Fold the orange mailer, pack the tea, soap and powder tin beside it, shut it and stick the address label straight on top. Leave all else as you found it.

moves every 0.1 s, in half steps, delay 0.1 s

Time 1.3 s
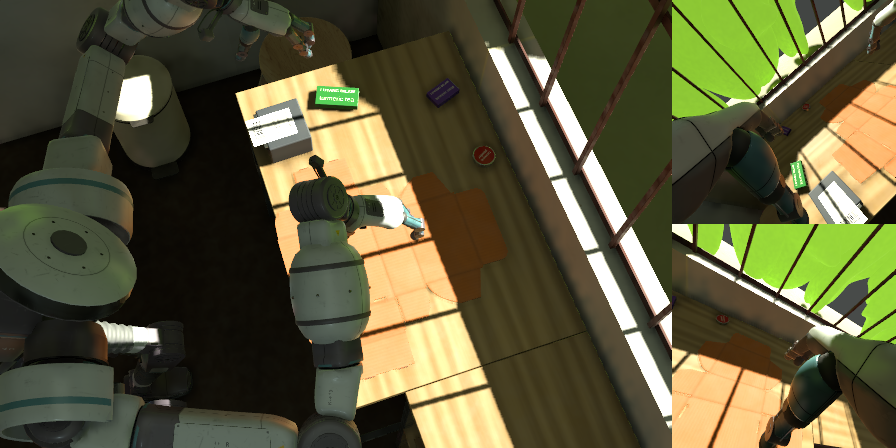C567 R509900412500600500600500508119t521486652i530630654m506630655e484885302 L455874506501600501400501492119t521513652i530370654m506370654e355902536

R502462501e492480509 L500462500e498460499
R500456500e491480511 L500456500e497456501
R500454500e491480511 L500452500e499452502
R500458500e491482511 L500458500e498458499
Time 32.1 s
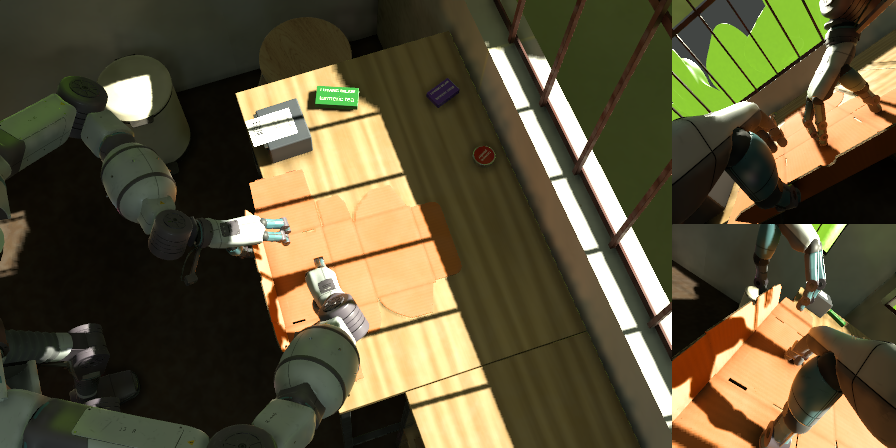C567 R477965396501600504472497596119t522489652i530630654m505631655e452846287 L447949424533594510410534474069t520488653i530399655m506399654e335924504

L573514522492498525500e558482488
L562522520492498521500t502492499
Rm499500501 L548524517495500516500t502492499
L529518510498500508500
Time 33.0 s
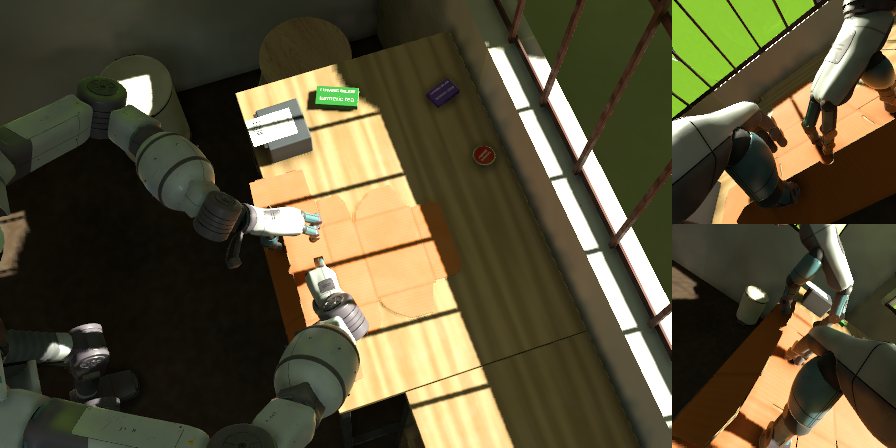C567 R477965396501600503472497596119t522489651i530630654m505631654e452846287 L461952428514599504405514472064t521483653i530399655m506399654e349920501

Rm500499502 Lt501497500
Lt501497501
Rm500498502 Lt501498501
hold
Rt500503501
L502500504501500498500t501499500
L499484502501502494500
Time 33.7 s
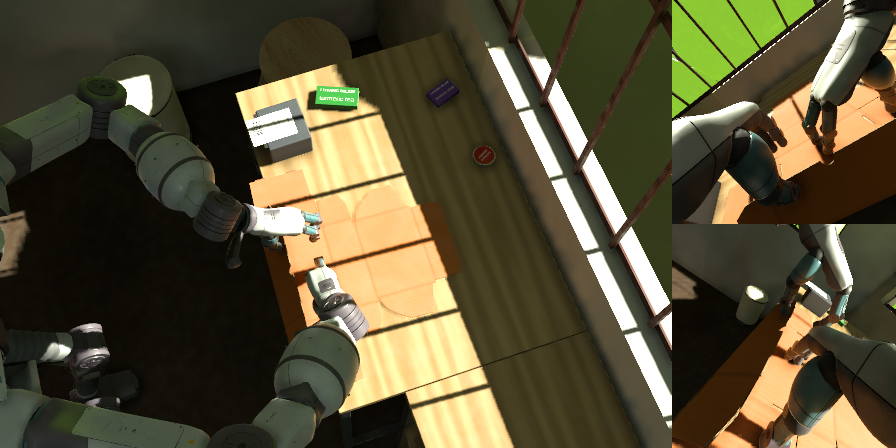C567 R477965396501600503472497596119t522489651i530630654m506631654e452846287 L461952428514599504405514472064t522483654i530399655m506399654e349920501

L498468499502502492500
Rm499497502 L497462498502502492500
L498460499502502492500t500499499e501484510
L499460502501500494500e503484511
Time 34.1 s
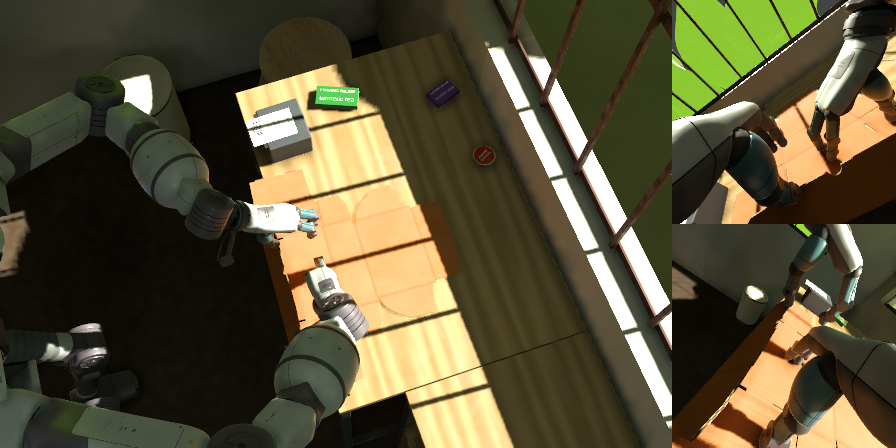C567 R477965396501600503472497596119t522489652i530630654m506631654e452846287 L459945428519598505406520474065t522484654i530399655m506399654e349919502

R498514499t499511503i500497501m500495501 L499468502500500496500e505488507
R499480497t499514502i500494501m500493500 L500486500t499502500
R507456492496494500500t500515501i500491501m501489500 L508504498500500504500t499504500i500498500m500498500
R520452482514486499500t500510500i500490500m500489500 L513522489495500516500t499507500i500495500m500495500
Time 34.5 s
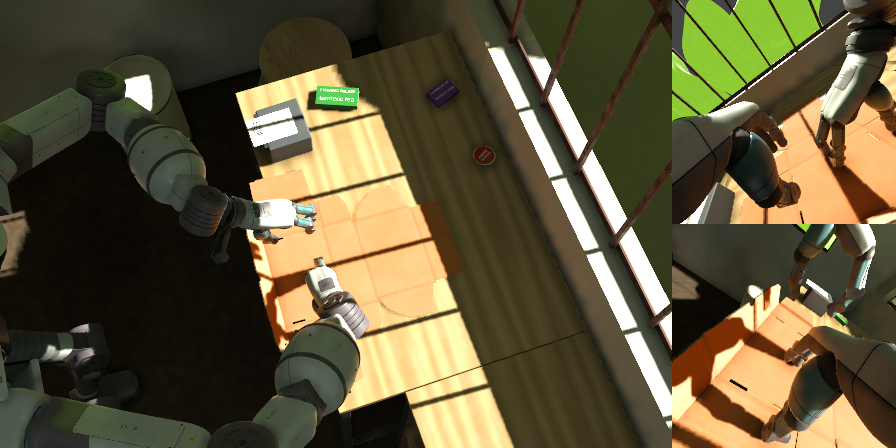C567 R477962396500600501472499596106t521499654i530625655m506626655e452844287 L459939428522597506406523474065t522484653i530399655m506399654e349917504

R529472466531478499500t500508500i500490500m500489500 L517540482494500526500
R538488455539476500500t500508500i500490500m500489500 L523550476493500531500
R543494454541474501500t500506500i500489500m500489500 L519552479494500526500
R541494457541474501500i500489500m500489500 L505556487494500518500e513510482
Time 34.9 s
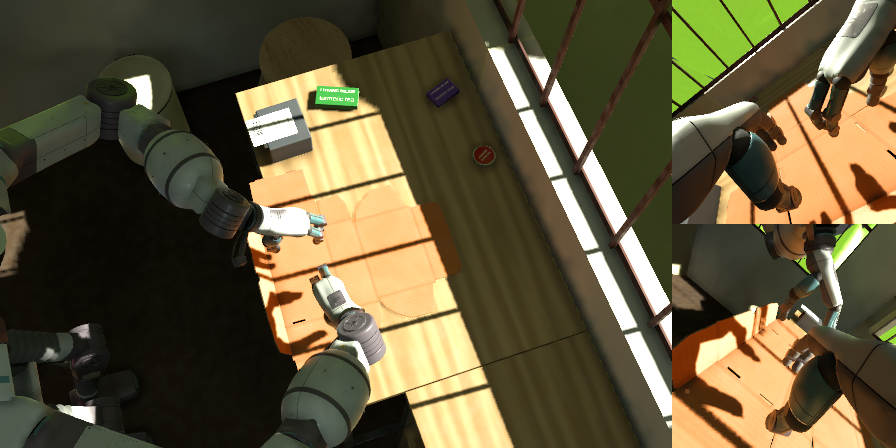C567 R484956389499597523457479588081t522510654i530612655m506612654e448854273 L463948424504600501404504474075t521490653i530394655m506394654e356918499

R539492460542474499500t500502500i500490500m500489500 L491556495498500508500e493512491
R539492460542474499500i500496500m500495500 L485552498e483516497
R541494457544474500500t500502500i500497500m500496500 L486548496
R544496456544476500500t500503500i500498500 L495542497
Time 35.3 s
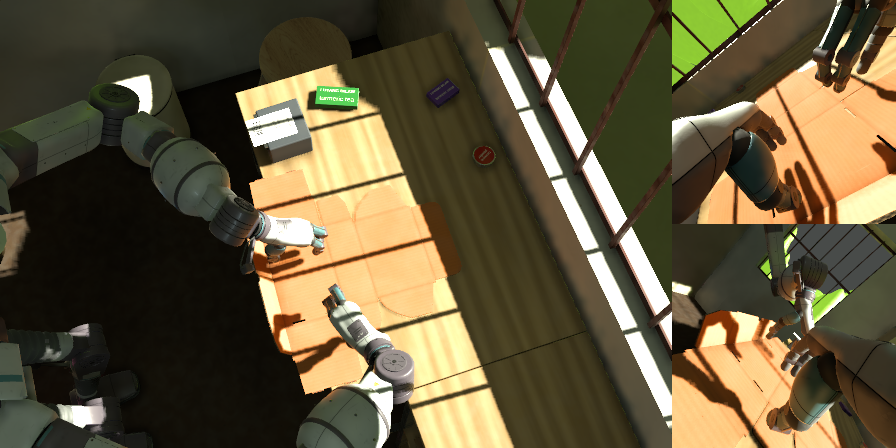C567 R492953382493586550442455568068t522513654i530602655m506602655e444872267 L461959423498600500404498474075t521490653i530394655m506394654e356920496

R542498460541476501500t500499500i500499500m500499500 L500530500
R538502467539474500500t500510499i500493499m500496499 L500516500
R529514475532480500500t500500499i500499500m500499500
R518532485517490498500t500503500i500498500m500499500
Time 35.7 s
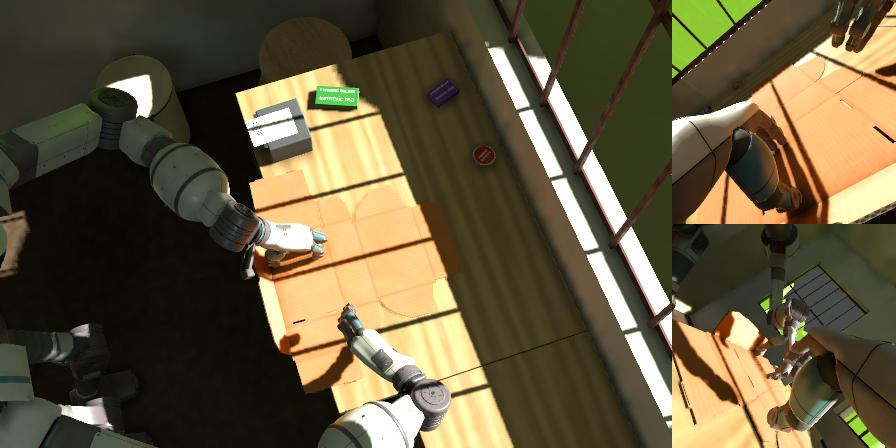C567 R500951375481568571432439540060t522518653i530597654m506599654e444885276 L461964422498600500404498474075t521490653i530394655m506394654e354923495

R509536493t500497500i500503500m500502500
R502522497500500500500
Rm500501500
hold
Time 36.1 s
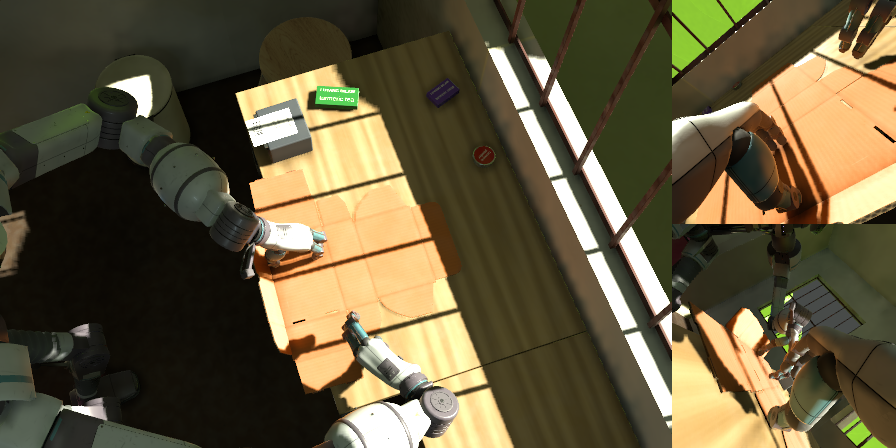C567 R502957373480564574431437536063t521516653i530599654m506600654e444891285 L460964422498600500404498474075t521490653i530394655m506394654e354923495

hold
L500504500
L500508500
L500514500
L500516500
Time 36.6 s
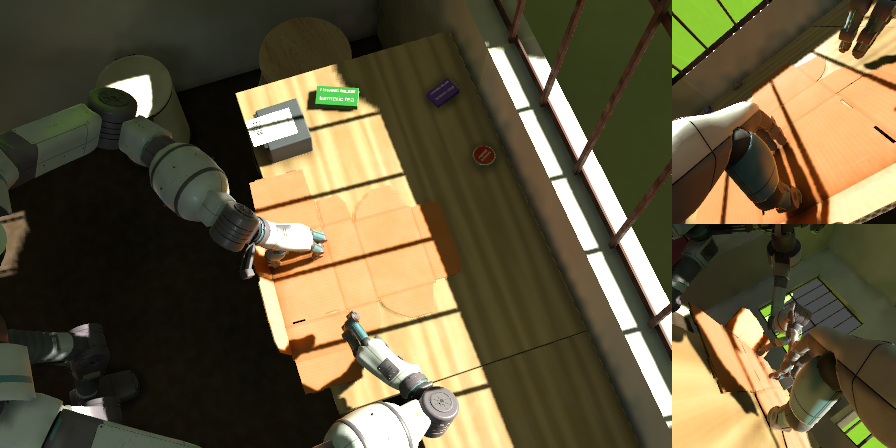C567 R502957374480564574431437536063t521516653i530599654m506600654e444891285 L461964422498600500404498474075t521490653i530395654m506394654e354923495

R502502501 L497518501
L497516501501500498500
L496516500503500495500i501499500
L497516498503500490500
